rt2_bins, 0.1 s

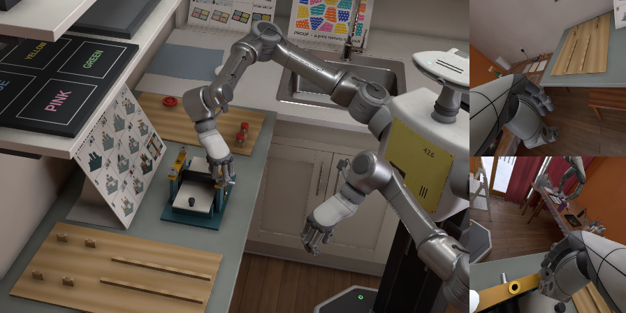R 575 -322 144, 0 0 -100, 3 100 0, 22, tips 16 33 133, 26 71 135, 7 71 135, -11 44 71. L 528 58 182, 0 -1 -100, -100 2 0, 30, tips 15 -28 134, 25 -74 135, 7 -73 135, -11 -74 131. Base. Camera 1345 787 1235, -47 -64 -60, -83 56 6

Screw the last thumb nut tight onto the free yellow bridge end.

0 127 127 128 128 128 101 242 127 124 129 128 131 128 129 129 128 128 128 128 128 128 128 128 128 128 182 128 128 128 128 128 128 128 128 128 128 128 128 128 128 128
